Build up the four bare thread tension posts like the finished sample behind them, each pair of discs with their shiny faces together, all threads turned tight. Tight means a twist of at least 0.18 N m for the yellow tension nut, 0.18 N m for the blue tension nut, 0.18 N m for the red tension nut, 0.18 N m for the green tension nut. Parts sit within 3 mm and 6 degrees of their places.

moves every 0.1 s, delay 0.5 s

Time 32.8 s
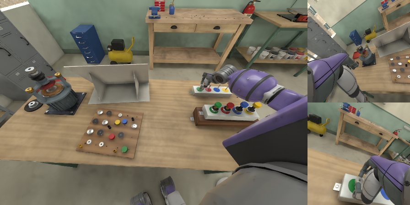C553 R579624376485599505531500595008t518531606i518562608m506544564r490542558e604558281 L382533252500600500540500408096t515512623i521394624m504394625r488393622e397504158 E476553

R500505500
R500506500
R500506500
R500506500
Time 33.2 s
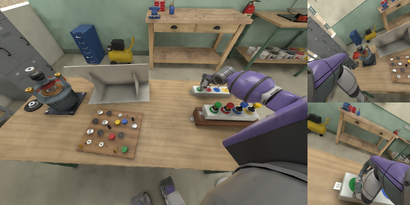C553 R579626376484599505531500595008t518531606i518562608m506544564r490542558e603559281 L382533252500600500540500408096t515512623i521394624m504394625r488393622e397504158 E476553

R500506499
R500506499
R500505500
R500503500t499501500i500494497
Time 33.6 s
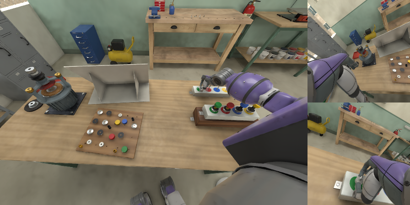C553 R579628376485599505531500595008t518531606i518562608m506544564r490542558e602561281 L382533252500600500540500408096t515512623i521394624m504394625r488393622e397504158 E476553

hold
hold
Ri501497499
Rt500500499i501500500
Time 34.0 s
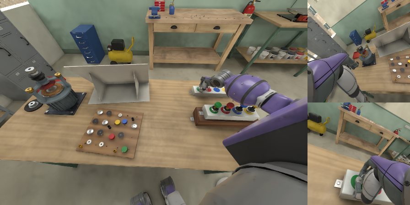C553 R579630376485599505531500595007t518531606i518562608m506544564r490542558e602562281 L382533252500600500540500408096t515512623i521394624m504394625r488393622e397504158 E476553

Rt500499500i500501500
Rt500498500i499502500
Rt500497500i499502500
Rt500497500i500503500
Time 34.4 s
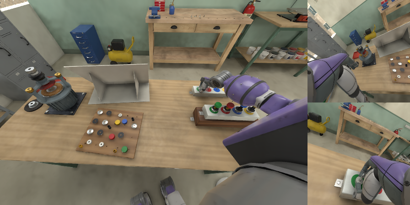C553 R579631376485599505531500595008t518531607i518562608m506544564r490542558e601563281 L382533252500600500540500408096t515512623i521394624m504394625r488393622e397504158 E476553

Rt499492500i499508500m500499504r500499503
Rt499491501i499510499m500500506r500499505
Rt499493500m500499507r500499505
Rm500500505r500499505
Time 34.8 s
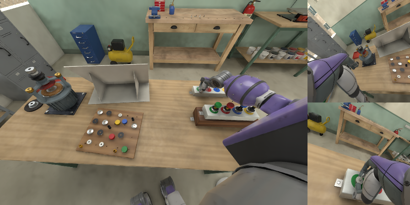C553 R579631376485599505531500595010t518529607i518564608m506544564r490542558e601563281 L382533252500600500540500408096t515512623i521394624m504394625r488393622e397504158 E476553

Rm500500504
hold
R500497500r500500501
R500490500
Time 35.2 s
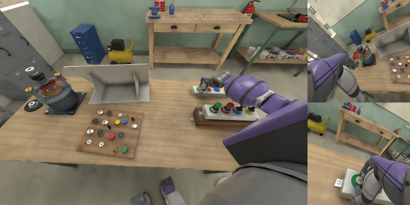C553 R579631376485599505531500595021t517521607i517571608m506544568r490541561e601563281 L382533252500600500540500408096t515512623i521394624m504394625r488393622e397504158 E476553

R500480500
R500467500
R497464499
R494471498
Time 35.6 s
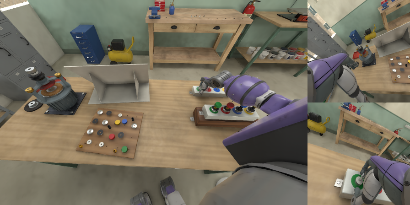C553 R579631376485599505531500595026t516518607i516575607m506544574r490540565e601563281 L382533252500600500540500408096t515512623i521394624m504394625r488393622e397504158 E476553

R485482495
R474491491
R463498487500498500500
R455501484500496500500e494511502
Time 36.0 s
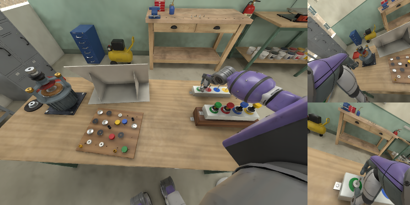C553 R579623376485599505531500595026t516518607i516575607m506544574r490540566e604558281 L382533252500600500540500408096t515512623i521394624m504394625r488393622e397504158 E476553

R450501481500493501500
R449502479499491501500
R449502479499490500500
R450503479500489500500
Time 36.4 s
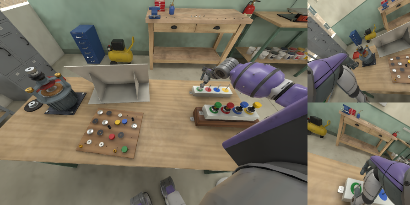C553 R573614374485599505531500595026t516518607i516575607m506544574r490540566e606554281 L382533252500600500540500408096t515512623i521394624m504394625r488393622e397504158 E476553

R451503478500489500500
R450504477500489500500
R450504477500489500500
R451504478499489501500
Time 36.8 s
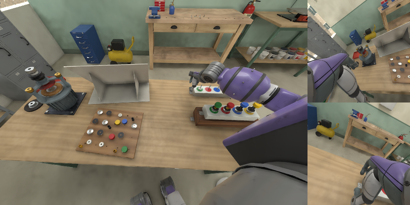C553 R552614366484599503522500598026t516518607i516575607m506544574r490540566e603560282 L382533252500600500540500408096t515512623i521394624m504394625r488393622e397504158 E476553

R451503478499489501500e477517507
R451503478500489500500e475516508
R451504477500489500500
R450504477500488500500
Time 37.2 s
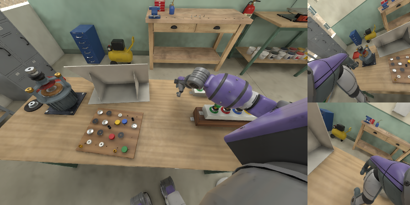C553 R530615357484599501506500600026t516518607i516575607m506544574r490540566e596568283 L382533252500600500540500408096t515512623i521394624m504394625r488393622e397504158 E476553

R450503477500488501500
R450504477500489501500
R451504478500489500500
R451504478500489500500e465510506
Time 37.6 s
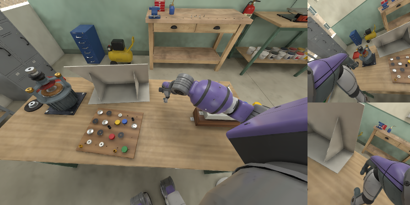C553 R509617347484599498490500599026t516518607i516575607m506544574r490540566e585577286 L382533252500600500540500408096t515512623i521394624m504394625r488393622e397504158 E476553

R452504478500489500500e465508505
R451503477500489501500e463507503
R450503477500489501500e462506502
R450503477500489500500
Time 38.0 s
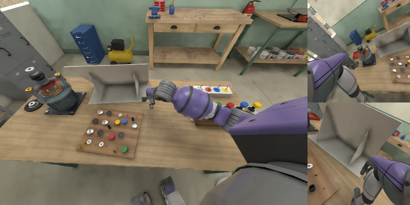C553 R487619338484599495473500596026t516518607i516575607m506544574r490540566e572584289 L382533252500600500540500408096t515512623i521394624m504394625r488393622e397504158 E476553

R451504477500489500500
R451504477500489500500
R450504477500489501500
R450503477500491501500e459496498
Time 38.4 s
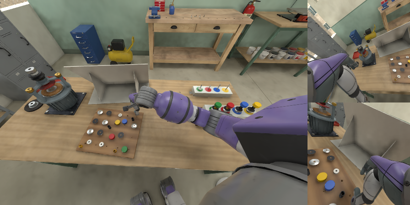C553 R466620328485599493457500590026t516518607i516575607m506544574r490540566e556588291 L382533252500600500540500408096t515512623i521394624m504394625r488393622e397504158 E476553

R451503477500493500500
R450504477500494500500
R453506478e459491491
R460510481500499501500e466486497
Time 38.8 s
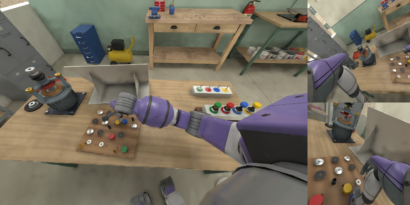C553 R445622318487599491443500582026t516518607i516575607m506544574r490540566e538590291 L382533252500600500540500408096t515512623i521394624m504394625r488393622e397504158 E476553

R470513486e475485502
R483514492e485489504
R494511497e495494504
hold
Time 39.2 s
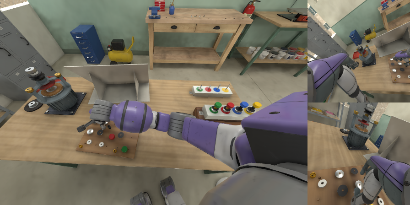C553 R423623309488599489434501575026t516518607i516575607m506544574r490540566e520588289 L382533252500600500540500408096t515512623i521394624m504394625r488393622e397504158 E476553

hold
hold
hold
R500503500
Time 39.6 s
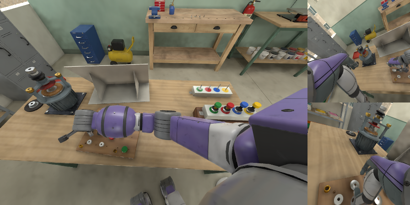C553 R410628303488599489433500574026t516518607i516575607m506544574r490540566e508582289 L382533252500600500540500408096t515512623i521394624m504394625r488393622e397504158 E476553

R500507500e499497504
R500512500e499495506
R500515501e498495506
R500513500e498496504
R500509501e499497503
